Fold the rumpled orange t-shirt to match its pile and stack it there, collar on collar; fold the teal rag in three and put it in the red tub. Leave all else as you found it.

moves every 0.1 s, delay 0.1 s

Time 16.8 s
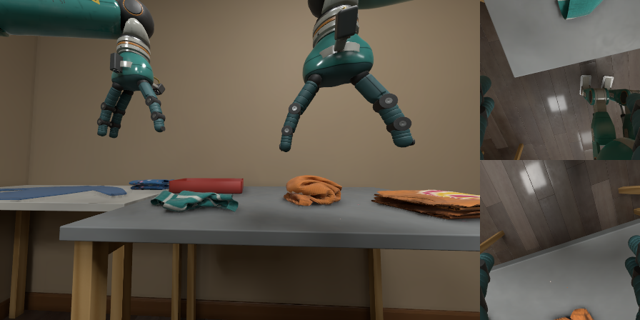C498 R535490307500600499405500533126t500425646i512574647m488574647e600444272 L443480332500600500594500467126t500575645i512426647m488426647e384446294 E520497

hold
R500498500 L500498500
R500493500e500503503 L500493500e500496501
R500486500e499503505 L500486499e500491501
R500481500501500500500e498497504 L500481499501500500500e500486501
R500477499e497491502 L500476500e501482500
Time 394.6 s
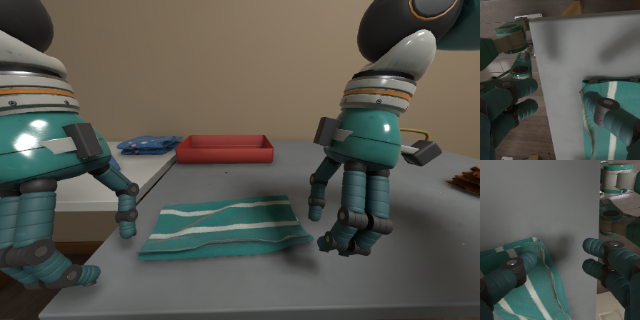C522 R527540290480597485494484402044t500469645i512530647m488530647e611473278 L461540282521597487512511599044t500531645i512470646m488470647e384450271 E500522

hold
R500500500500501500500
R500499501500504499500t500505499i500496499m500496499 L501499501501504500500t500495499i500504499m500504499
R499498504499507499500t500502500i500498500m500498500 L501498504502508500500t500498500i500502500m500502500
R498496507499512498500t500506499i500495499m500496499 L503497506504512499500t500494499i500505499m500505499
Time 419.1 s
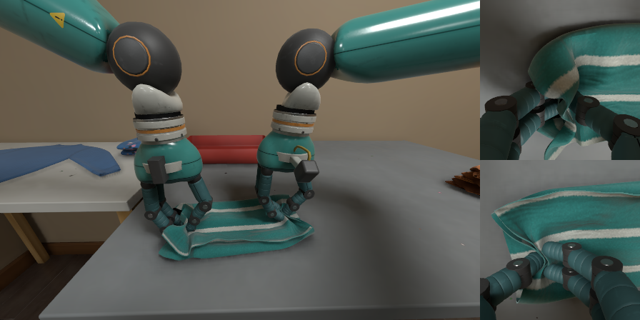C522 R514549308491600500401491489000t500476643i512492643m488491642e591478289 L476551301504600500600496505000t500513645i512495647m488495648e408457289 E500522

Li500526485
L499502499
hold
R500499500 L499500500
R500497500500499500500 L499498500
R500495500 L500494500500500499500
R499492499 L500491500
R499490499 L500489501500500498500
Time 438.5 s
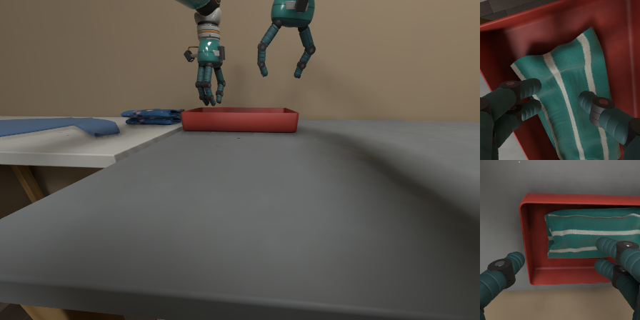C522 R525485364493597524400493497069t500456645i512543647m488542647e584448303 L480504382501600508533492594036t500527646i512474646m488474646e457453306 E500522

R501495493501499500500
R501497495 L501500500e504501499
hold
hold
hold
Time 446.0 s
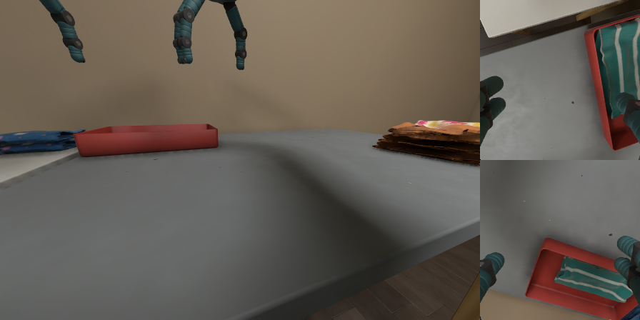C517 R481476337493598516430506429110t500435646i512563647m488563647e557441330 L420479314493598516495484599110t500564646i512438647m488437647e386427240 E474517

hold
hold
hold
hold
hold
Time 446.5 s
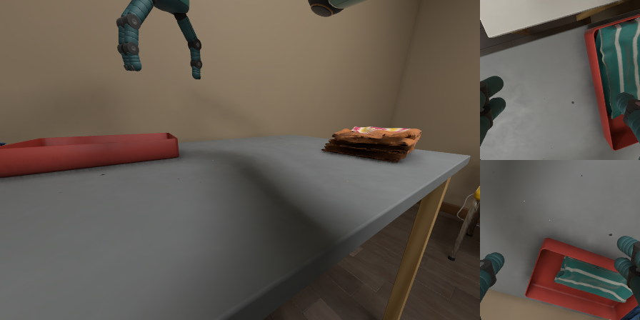C515 R465477333491598515440506420110t500435646i512563647m488563647e541442337 L409479301491598515481484597110t500564646i512438647m488437647e386428223 E466515

hold
hold
hold
hold
hold
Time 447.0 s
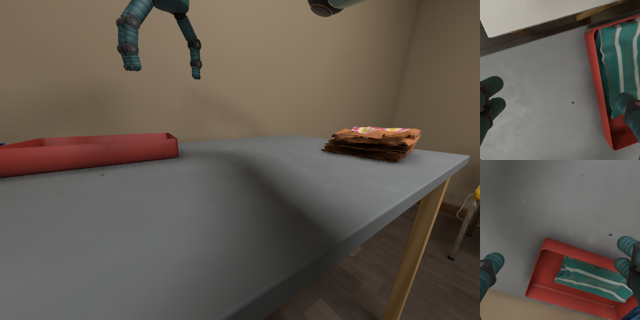C515 R465477333491598515440506420110t500435646i512563647m488563647e541442337 L409479301491598515481484597110t500564646i512438647m488437647e386428223 E466515

hold
hold
hold
hold
hold
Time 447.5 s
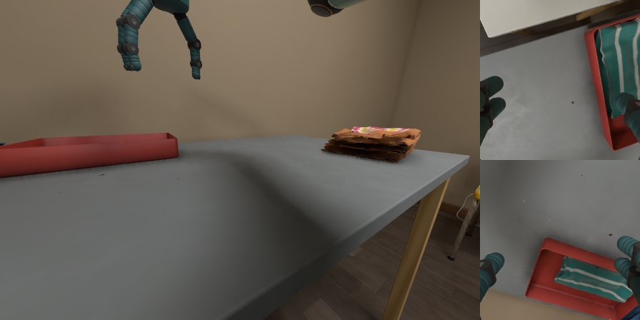C515 R465477333491598515440506420110t500435646i512563647m488563647e541442337 L409479301491598515481484597110t500564646i512438647m488437647e386428223 E466515

done
